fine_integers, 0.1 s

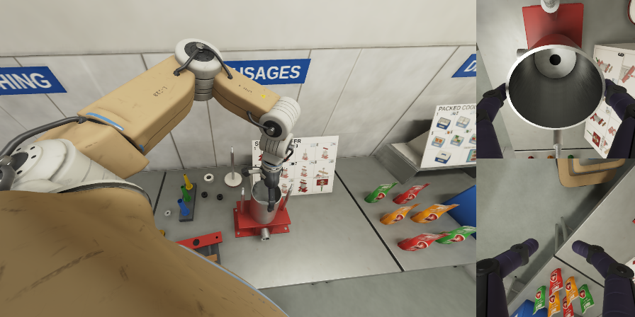R 292 -301 401, 0 0 -100, 17 99 0, 40, tips 0 -29 146, 0 28 146. L 378 179 241, 1 -1 -100, 70 71 0, 103, tips 0 60 146, 0 -60 147. Base. Head 40 45. Camera 78 52 730, 53 46 -71, 65 -76 0
29203,-30127,40075,2625,31296,5,3975,0,-2871,14556,0,2764,14637,37815,17874,24080,11811,28924,-45,10326,0,6014,14613,0,-5972,14674,0,0,0,7060,7867

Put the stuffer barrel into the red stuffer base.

29232,-30137,40063,2625,31305,11,4006,0,-2895,14561,0,2800,14644,37748,17896,24075,11811,28926,-27,11529,0,6814,14613,0,-6672,14674,-1,7,0,7056,7877
